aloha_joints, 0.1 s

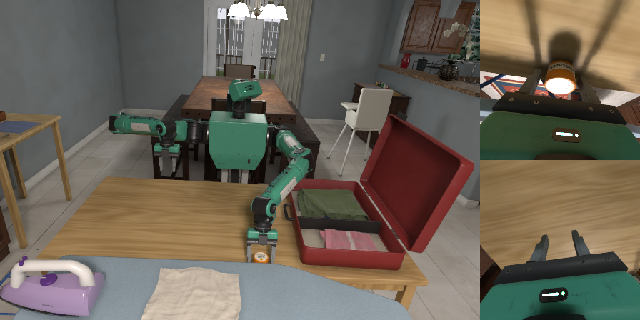R joints 120 71 -99 126 109 -100 56, 424 -332 981, 0 0 -100, 1 100 0, 48. L joints 96 9 -110 47 95 -64 38, 852 95 824, 34 0 -94, 1 100 0, 76. Torso joints 487. Base. Camera 1750 -38 1633, -91 3 -41, 1 100 6
[1.673, 0.154, -1.928, 0.815, 1.659, -1.110, 0.671, 0.69, 2.094, 1.241, -1.720, 2.202, 1.908, -1.744, 0.984, 0.44, 0.487, 0.000, 0.000, 0.000]

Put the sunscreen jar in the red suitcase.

[1.672, 0.153, -1.928, 0.813, 1.660, -1.111, 0.669, 0.33, 2.094, 1.241, -1.720, 2.202, 1.908, -1.744, 0.984, 0.44, 0.487, 0.000, 0.000, 0.000]
